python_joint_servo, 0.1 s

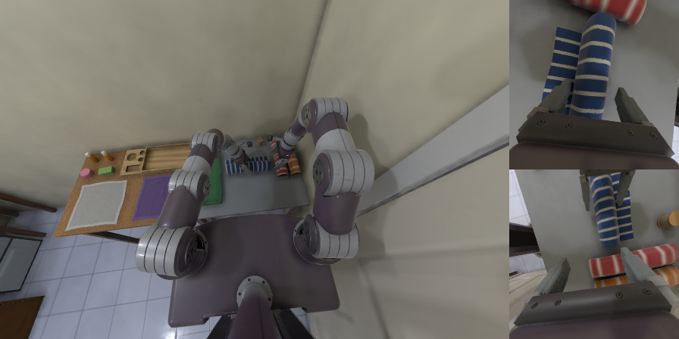R joints 5 39 39 73 33 35 57, 480 -154 164, -1 31 -95, 100 0 -1, 94. L joints -11 94 -8 60 44 45 69, 523 -15 44, -13 -48 -87, -99 0 15, 82. Torso joints 835. Base. Camera 10 -6 913, 49 -4 -87, -8 -100 0
right.servo_j([0.082, 0.680, 0.689, 1.279, 0.571, 0.607, 0.999])
right.gripper.move(0.094)
left.servo_j([-0.195, 1.634, -0.131, 1.046, 0.769, 0.794, 1.200])
left.gripper.move(0.082)
torso.move(0.835)
base.move(0.000, 0.000, 0.000)

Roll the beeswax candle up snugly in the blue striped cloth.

left.servo_j([-0.210, 1.499, -0.035, 1.239, 1.068, 0.557, 0.825])
